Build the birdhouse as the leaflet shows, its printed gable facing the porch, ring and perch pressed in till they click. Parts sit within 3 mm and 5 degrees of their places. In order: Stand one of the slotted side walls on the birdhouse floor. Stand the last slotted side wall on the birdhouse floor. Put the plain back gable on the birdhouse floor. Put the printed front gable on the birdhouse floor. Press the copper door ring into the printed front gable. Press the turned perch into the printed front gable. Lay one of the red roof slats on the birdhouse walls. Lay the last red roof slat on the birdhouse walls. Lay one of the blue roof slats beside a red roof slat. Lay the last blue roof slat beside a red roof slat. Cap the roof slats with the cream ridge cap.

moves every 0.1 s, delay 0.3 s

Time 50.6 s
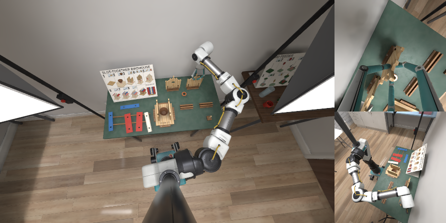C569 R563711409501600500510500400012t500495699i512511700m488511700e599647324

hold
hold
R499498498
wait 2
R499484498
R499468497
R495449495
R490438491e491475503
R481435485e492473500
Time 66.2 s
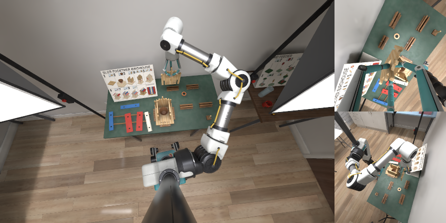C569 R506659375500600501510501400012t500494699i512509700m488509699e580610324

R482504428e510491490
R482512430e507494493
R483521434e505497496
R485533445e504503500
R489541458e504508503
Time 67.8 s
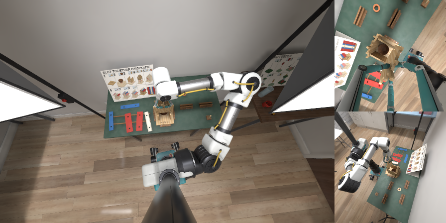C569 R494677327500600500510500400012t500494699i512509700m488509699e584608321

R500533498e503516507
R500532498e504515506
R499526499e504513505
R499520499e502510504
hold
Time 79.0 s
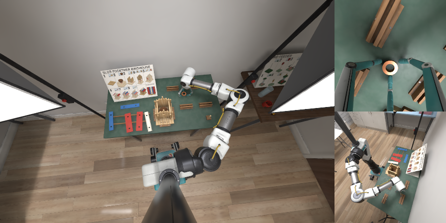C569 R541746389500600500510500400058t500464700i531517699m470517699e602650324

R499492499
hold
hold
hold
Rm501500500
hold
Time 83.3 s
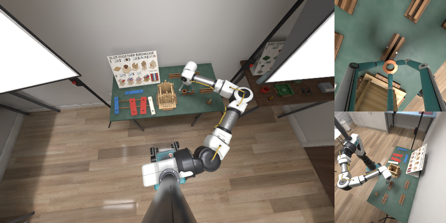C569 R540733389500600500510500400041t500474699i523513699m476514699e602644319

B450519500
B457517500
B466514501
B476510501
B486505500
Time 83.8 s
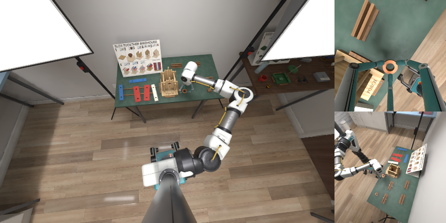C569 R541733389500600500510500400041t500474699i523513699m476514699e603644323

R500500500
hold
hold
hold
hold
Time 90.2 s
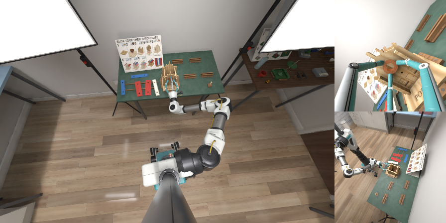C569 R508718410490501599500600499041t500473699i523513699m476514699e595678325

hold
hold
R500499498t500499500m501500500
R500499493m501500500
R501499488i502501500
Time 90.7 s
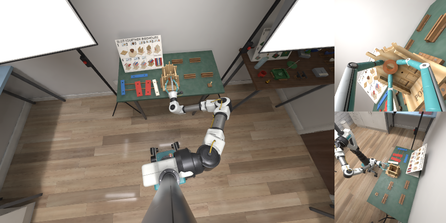C569 R508718410490501599500600499046t500471699i525514699m474516699e595677325

R500498488m499500500
hold
Rt500499500
hold
hold
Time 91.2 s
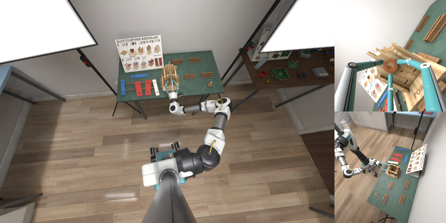C569 R508718408490501599500600499048t500470699i527515699m474516699e596678324

Rt500505501i496498501m504497501
Rt500510501i491495501m509494501
Rt500511500i490495500m509494500
Rt500504499i494497499m506497499
Rt500502500i498499500m502499500
Rt500503499i497498499m504498499
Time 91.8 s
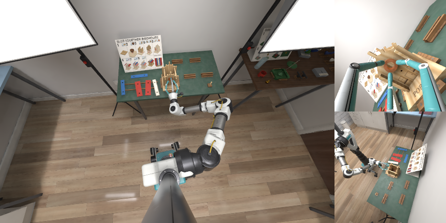C569 R508718407490501599500600499032t500478700i520511700m481511700e596678324

Rt500508498i492495497m509495497
Rt500501500i499499500m501499500
R499499500t500498501i502501501m497502501
Ri504503502
R499499501
R499499502
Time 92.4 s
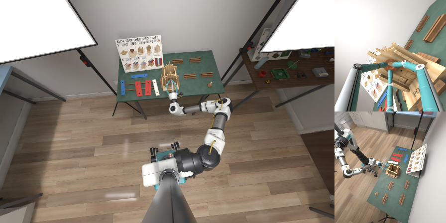C569 R508718407490501599500600499016t500485698i513507697m489507697e596678324

R499499502
R499499502
R499499502
R499499502
hold
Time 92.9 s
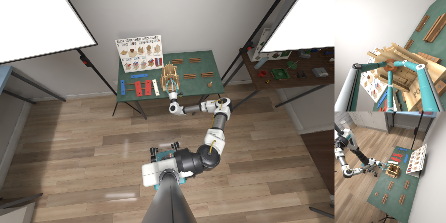C569 R508718408490501599500600499025t500481699i516510699m484510699e595678324

hold
R501499486t500498500i502501500m499500500
R505499473498500500500t500498501i502502501e510499494
R520498467492501500500e525491486
R535497471486503501500i501500500e539482478
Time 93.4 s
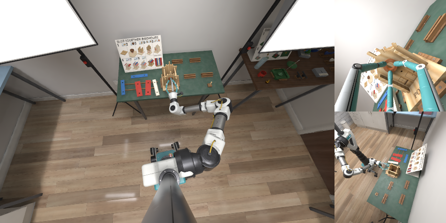C569 R508718409490501599500600499025t500481699i516509699m484510699e595678324

R547497484480504501500t500501499i500499499e548474471
R551497494477505502500e549470468
R552497503476505502500e546468466
R552497507475505502500e542468465
R552498510475504502500e536469466
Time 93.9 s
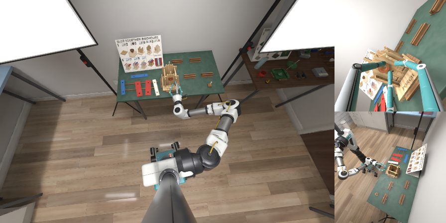C569 R522720399493521598498598479028t500480699i518510699m483510699e609671316

R552498510475504502500
R552498512475504502500
R552497512475505502500
R552498512475505502500
R552498512475505502500
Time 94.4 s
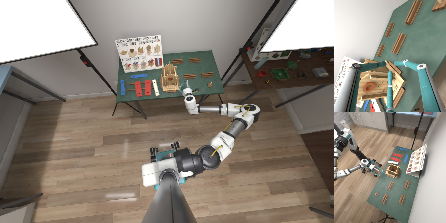C569 R542722402498550587494587450028t500480699i518510699m483510699e621661305

R552499513475505502500
R552499513475504502500
R552499513475504502500e497482504
R552499513475505502500
R551499513475505502500
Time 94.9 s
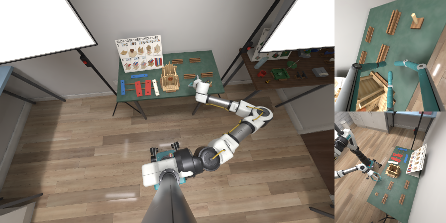C569 R564723407501576565488564424028t500480699i518510699m483510699e628653297

R552500513475505502500
R551500514475504502500
R551501514475504502500
R549501513476504501500
R544502512478504501500e451496547
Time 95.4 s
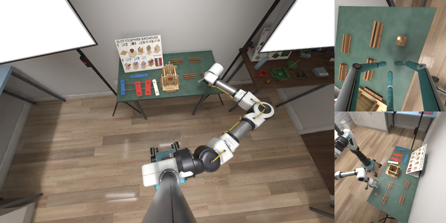C569 R588725411502595531480531407028t500480699i518510699m483510699e623646303

R534504508483503501500
R524505505488503500500
R513504502
hold
hold
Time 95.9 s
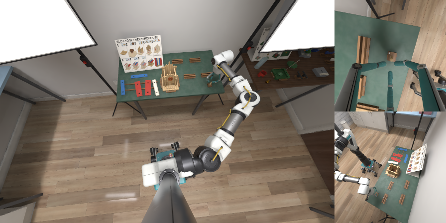C569 R605728414500600503476502403028t500480699i518510699m483510699e607644319

hold
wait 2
R501507498500500500500
R501516498
R501520498
R500518498
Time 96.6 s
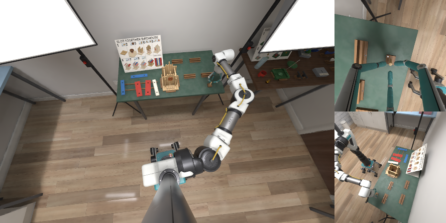C569 R607729414500600500475500403028t500480699i518510699m483510699e604645321

R499511498
hold
R499501498
hold
hold
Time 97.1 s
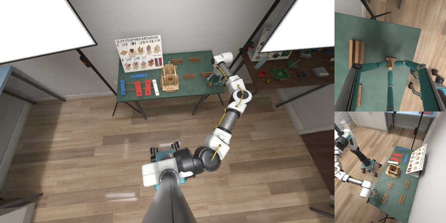C569 R608736414500600500475500403028t500480699i518510699m483510699e603648321

hold
hold
hold
R499497497
hold
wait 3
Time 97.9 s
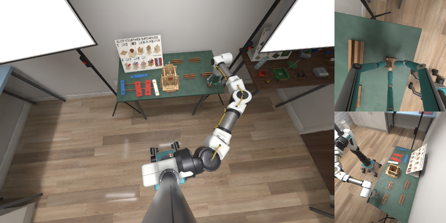C569 R608736414500600500475500403028t500480699i518510699m483510699e604649321

Rt500504500i497499500m504498500
hold
Rm504498500
Rt500504500i497498500m504498500
Rm504498500
Rt500504500i497498500m504498500
Rt500504500i497498500m504498500
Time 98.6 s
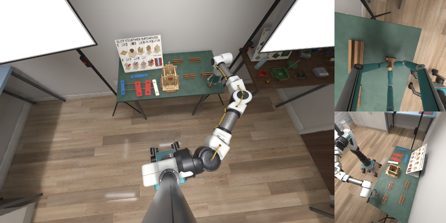C569 R608736414500600500475500403020t500484699i515509699m487508699e604648321

Rm504498500
Rt500504500i497498500m504498500
Rt500501500i498499500m502498499
Rt500505498i493496497m507496497
Rt500509496i488493495m512493494
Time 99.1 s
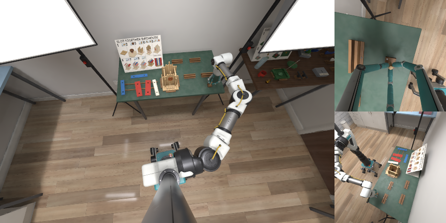C569 R608736414500600500475500403010t500489699i512507699m492505700e604648321

hold
Rt500508497
Rm510494496
hold
hold
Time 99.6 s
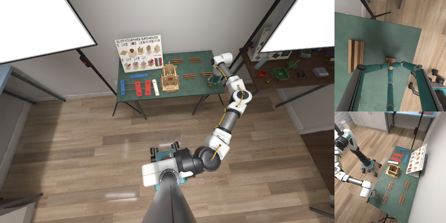C569 R608736414500600500475500403007t500491698i511506699m493504699e604648321

R496486497501500500500
R492475496503500501500
R481473491509500501500
R469481485514500501500e540491463
R458491481519500502500e545496457
R450497478522500503500
R446500477524500503500
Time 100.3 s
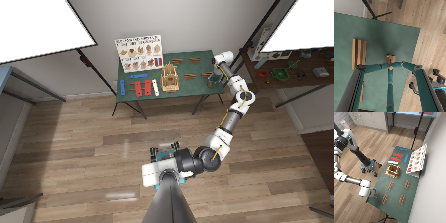C569 R604730413500600505475505403007t500491698i511506699m493504699e612645314

R444501477525500503500
R443501477525499504500
R443501477525499504500
R443502477525499504500
R443502478525499504500
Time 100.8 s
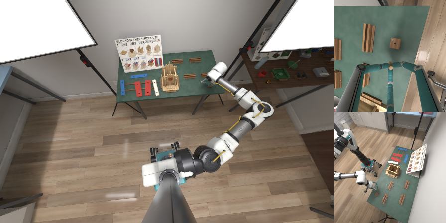C569 R587729408499594533474532409007t500491698i511506699m493504699e625647300

R443502478525499504500e503515494
R443503478525499503500
R443503478525499503500
R444503478526499503500
R444503480526499504500
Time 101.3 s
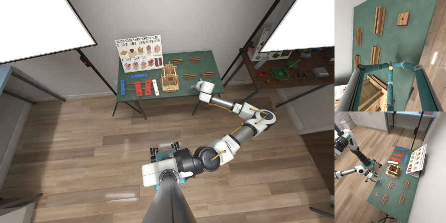C569 R565729402496577563473560425007t500491698i511506699m493504699e630654292

R444503480526499504500
R444503481526500504500
R444503481526500503500e463537536
R443504483526500503500e455540538
R443504486526499503500e450542536
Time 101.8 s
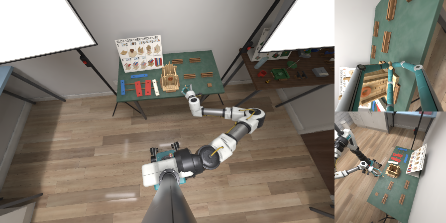C569 R540730395493548588470583452007t500491698i511506699m493504699e623666303

R445504493525499503500e446542533
R448504502523500503500
R458502511518500502500
R471501518512500501500
R485499517
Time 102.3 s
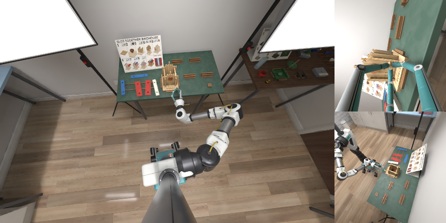C569 R518730391491514599467593484007t500491698i511506699m493504699e602683318

R494499511
hold
hold
hold
hold
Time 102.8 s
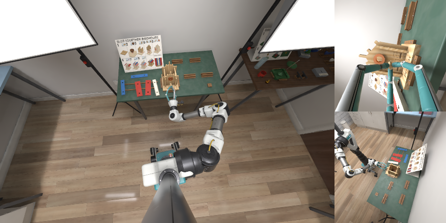C569 R509730397491501600466594496007t500491698i511506699m493504699e594688321

hold
hold
R500499500
hold
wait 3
R498497501498503500500
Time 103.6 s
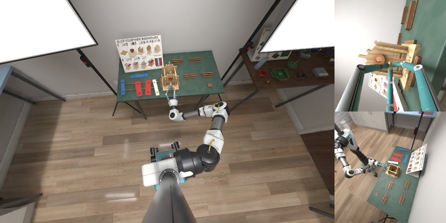C569 R509730398491501600466594496007t500491698i511506699m493504699e594687321

R496496503496505500500
R495496505496505500500
R496497506
R498498505t500506498i488493495
hold
R499499500
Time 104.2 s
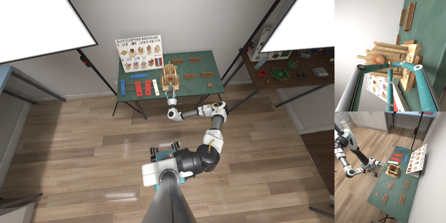C569 R509729399496504600465594494007t500491698i511506699m493504699e592688322

hold
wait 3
R499498500
hold
R499498501
hold
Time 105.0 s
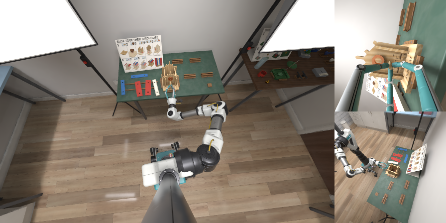C569 R508729400496505600465594494007t500490699i510506699m493504699e592688323

R499499502
R499499503
R499499504
R499498504
R499498504e499496502
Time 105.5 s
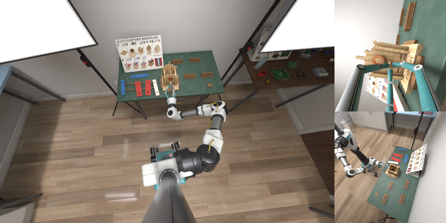C569 R508729401496505600465594494007t500490699i510506699m493504699e592688323

R499498504
hold
R499499501
Rt500507498i489492496m511495496
R499499499
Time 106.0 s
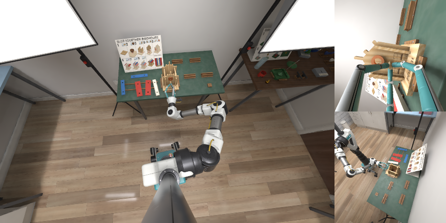C569 R508729403496505600465594494007t500490699i510506698m493504699e591687324

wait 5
Rt500505499i493495497m507497498
Rt500501500i498499500m502499500
Rt500499500i501500500m499500500
Rt500499500i501501500m499501500
Rt500498500i502501500m498501500
Rt500497500i502501500m498501500
Rt500494500i504502500m494504500
Ri503502500m494503500
Rm495503500
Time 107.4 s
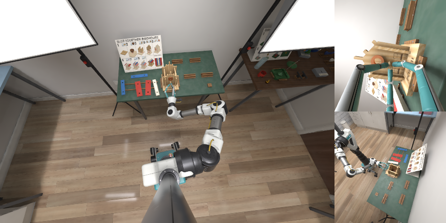C569 R508730403496505600465594494013t500487699i513507699m491506699e591687324

Rt500499500i500501500
R500498495
R501498482
R503498469497500500500
R503497462490500499500
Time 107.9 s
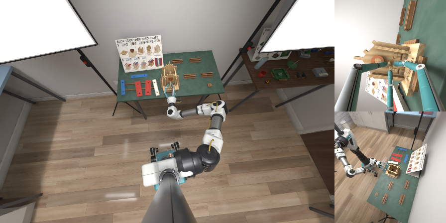C569 R508730403496505600465594494023t500482699i516509699m484509699e591687324

R503495463483500499500
R502494469478500499500e518483496
R501493475476500499500
R501493480476500499500
R500494483475500499500
